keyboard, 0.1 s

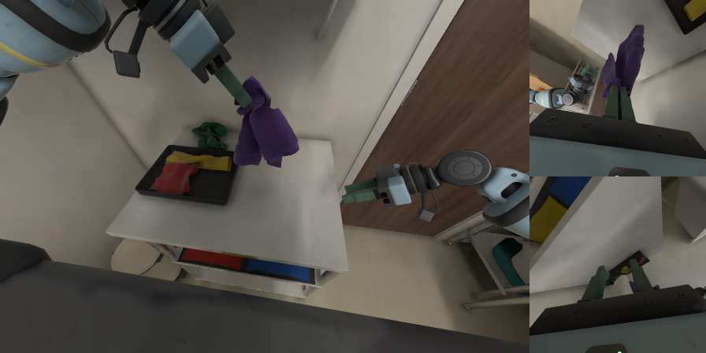R 224 387 269, -73 65 18, -47 -30 -83, 42. L -38 142 300, 51 84 18, -33 0 94, 2. Base. Head 8 50. Camera 518, 0 76 65, 100 0 0

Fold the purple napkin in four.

R> a2 r1 i2 q1 j2 L> a2 f1 w1 e3 x2
